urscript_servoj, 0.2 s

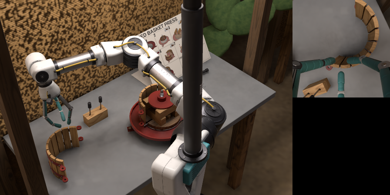R joints 110 18 -101 76 115 -98 40, 620 -67 177, -22 -6 -97, 93 28 -23, 30, tips 0 -21 200, 18 10 199, -19 10 200. Torso joints 313. Base. Camera -368 789 1422, 42 -62 -66, -84 -55 -1
servoj([1.9155, 0.3107, -1.7677, 1.3325, 1.9990, -1.7037, 0.7059])
rq_move(212)
set_thumb([0.000, -0.021, 0.200])
set_index([0.018, 0.010, 0.199])
set_middle([-0.019, 0.010, 0.200])
set_torso([0.313])
set_base([0.000, 0.000, 0.0000])

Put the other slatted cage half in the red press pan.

servoj([1.8749, 0.0938, -1.7540, 1.0665, 1.9718, -1.7334, 0.5602])
set_thumb([0.000, -0.022, 0.200])
set_index([0.019, 0.011, 0.200])
set_middle([-0.019, 0.011, 0.200])
